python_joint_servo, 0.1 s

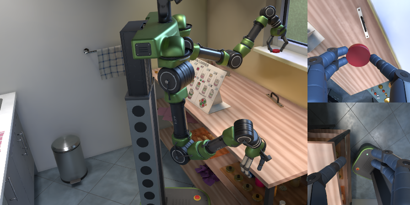R joints 31 -3 135 37 -108 135, 396 -337 901, -1 -1 -100, -83 -56 1, 48, tips 0 -33 146, 12 32 146, -12 32 147. L joints 29 60 80 26 -107 155, 668 490 1160, -1 -1 -100, 98 -20 -1, 40, tips 0 29 145, 12 -28 146, -12 -28 147. Torso joints 559. Base. Camera 158 -1345 1762, -14 88 -45, 99 11 -9
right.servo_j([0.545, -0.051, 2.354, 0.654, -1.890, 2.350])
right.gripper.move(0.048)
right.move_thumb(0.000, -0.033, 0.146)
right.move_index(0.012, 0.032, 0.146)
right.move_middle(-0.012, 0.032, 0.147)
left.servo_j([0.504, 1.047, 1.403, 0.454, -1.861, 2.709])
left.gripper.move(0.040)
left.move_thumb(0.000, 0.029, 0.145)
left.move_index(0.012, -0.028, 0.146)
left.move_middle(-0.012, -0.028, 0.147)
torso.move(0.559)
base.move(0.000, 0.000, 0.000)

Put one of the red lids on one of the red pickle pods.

right.gripper.move(0.049)
right.move_thumb(0.000, -0.034, 0.146)
right.move_index(0.012, 0.032, 0.147)
left.servo_j([0.601, 1.126, 1.290, 0.513, -1.857, 2.617])
left.gripper.move(0.025)
left.move_thumb(0.000, 0.019, 0.143)
left.move_index(0.012, -0.019, 0.144)
left.move_middle(-0.012, -0.020, 0.145)
